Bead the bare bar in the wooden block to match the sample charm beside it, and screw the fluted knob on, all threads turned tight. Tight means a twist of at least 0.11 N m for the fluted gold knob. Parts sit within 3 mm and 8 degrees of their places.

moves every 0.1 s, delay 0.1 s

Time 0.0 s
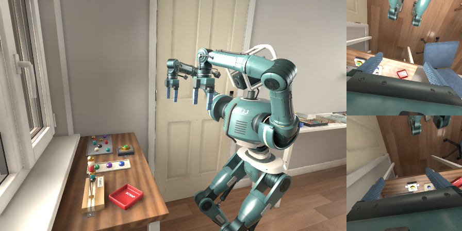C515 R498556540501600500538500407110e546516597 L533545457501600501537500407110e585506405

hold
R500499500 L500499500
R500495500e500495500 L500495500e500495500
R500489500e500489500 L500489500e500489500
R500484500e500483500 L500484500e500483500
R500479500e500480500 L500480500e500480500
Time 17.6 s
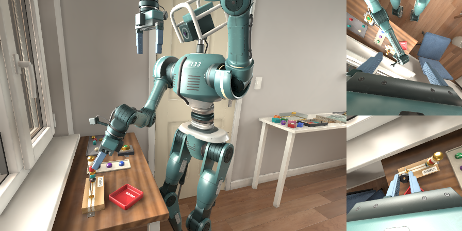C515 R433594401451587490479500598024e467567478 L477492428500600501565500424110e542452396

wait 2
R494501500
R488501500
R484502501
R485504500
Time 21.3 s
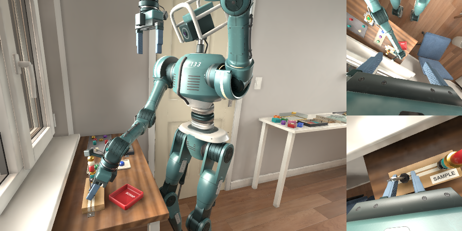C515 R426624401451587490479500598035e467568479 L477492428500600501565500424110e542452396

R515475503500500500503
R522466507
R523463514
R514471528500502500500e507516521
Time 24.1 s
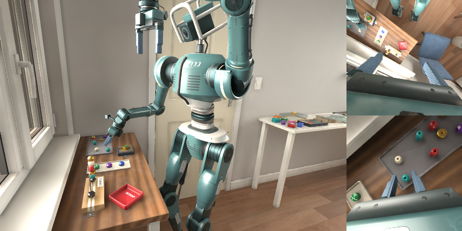C515 R405621512450586506512500599038e475575569 L477492428500600501565500424110e542452396

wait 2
R500507500
R501514499
R501518499
R500518499
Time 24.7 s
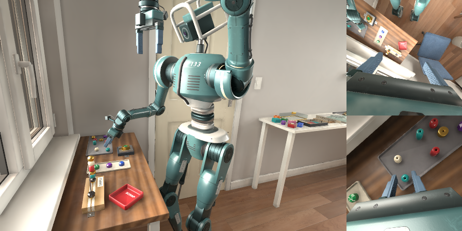C515 R405624511450586507512500599038e475575569 L477492428500600501565500424110e542452396

R500515500
R501511500e504503497
R500507500e504502497
R500504500
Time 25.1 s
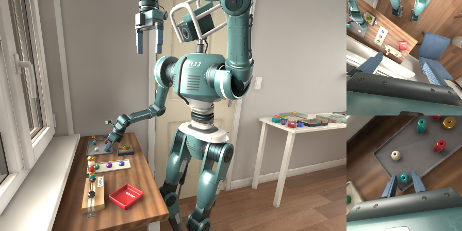C515 R405630511450586506512500599038e476577567 L477492428500600501565500424110e542452396

hold
hold
hold
R500500500500500500462
hold
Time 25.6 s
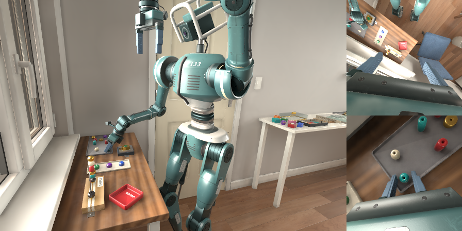C515 R405631511450586506512500599038e477577567 L477492428500600501565500424110e542452395

hold
hold
hold
hold
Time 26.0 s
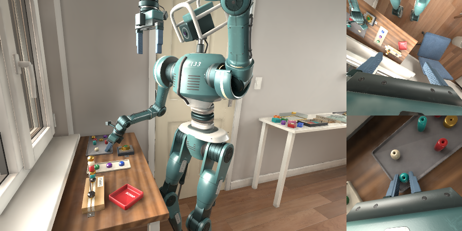C515 R405631511450586507512500599025e477577567 L477492428500600501565500424110e542452395

R500492500
R500479500
R500466501
R500455501500499499500e491494507
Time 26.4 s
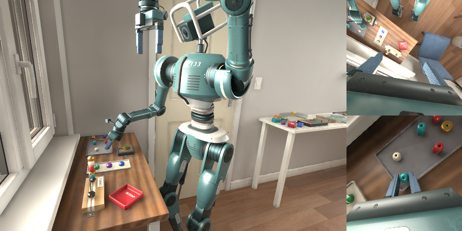C515 R405625511450586506512500599025e476576568 L477492428500600501565500424110e542452395

R500449497500498500500e487495504
R502448489500497500500e482497498
R504455477500496500500e477502486
R507467463500495500500e475509472
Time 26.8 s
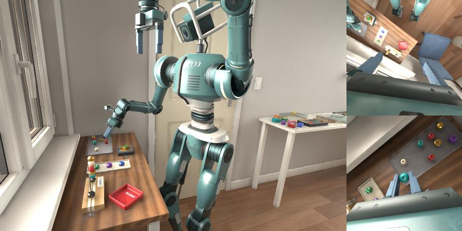C515 R406604508450586504509500600025e471574569 L477492428500600501565500424110e542452396

R509479453500495500500e476513462
R510487447500495500500e479513455
R510493445500495500500e483511453
R510495444499495500500e486509452
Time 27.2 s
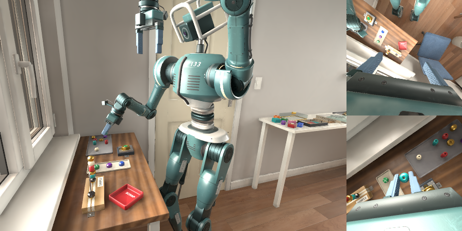C515 R410596488450586501501499600025e461578554 L477492428500600501565500424110e542452396

R510495445499495500500e488507452
R511494446500494500500e490504452
R511494445500494500500e493501452
R511494445499495500500
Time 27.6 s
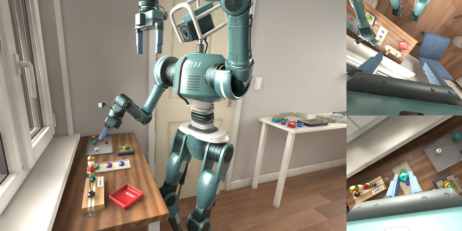C515 R415594465450586497494499600025e456581533 L477492428500600501565500424110e542452396

R511494445499495500500
R510494446500495500500
R511494446500494499500
R511494446499495500500
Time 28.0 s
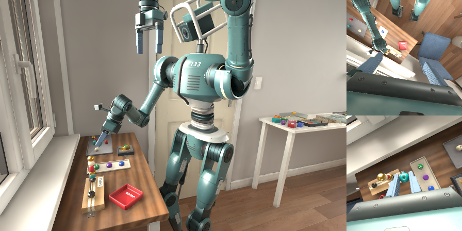C515 R419592445450586494488499599025e455579513 L477492428500600501565500424110e542452396

R510495446499495500500e506487457
R509497445500495500500
R508502447500496500500
R504508451
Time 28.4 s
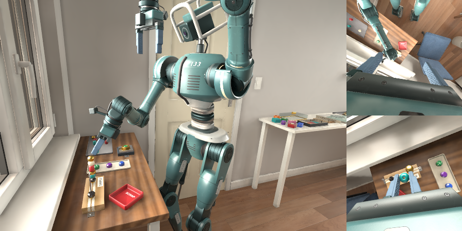C515 R425590419451587491480499598025e457573494 L477492428500600501565500424110e542452396

R502513458499499500500
R500513468
R499510480
R499506490
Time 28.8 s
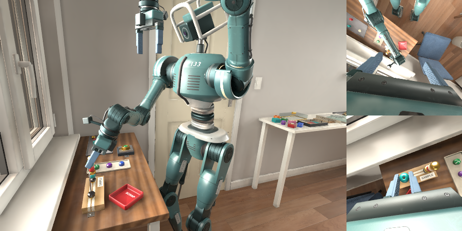C515 R426595403451586490479499598025e460566481 L477492428500600501565500424110e542452396

R499503497
hold
R500500500
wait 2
R500501500
R500503500
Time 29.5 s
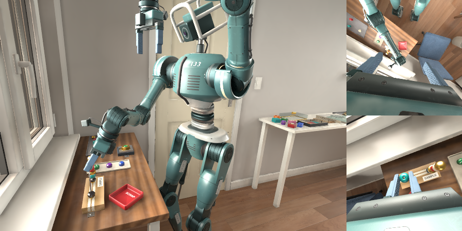C515 R426596401451586489479500598025e460565479 L477492428500600501565500424110e542452396

R501505501
R501505501
R500505500
R500506500
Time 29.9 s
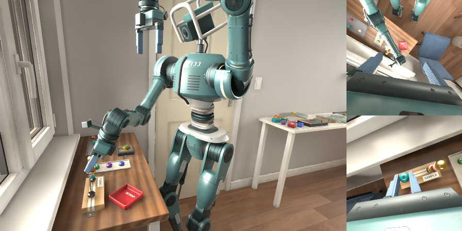C515 R426597401451586489479500598025e461565479 L477492428500600501565500424110e542452395

R500505500
hold
hold
hold
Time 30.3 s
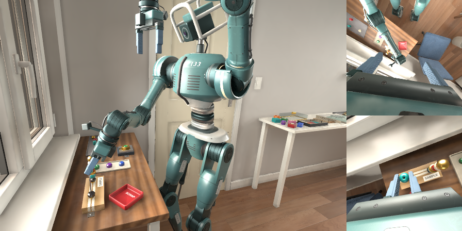C515 R426599401451586489479500598025e461565480 L477492428500600501565500424110e542452395

R500508500
R500517500
R500526500
R500529499
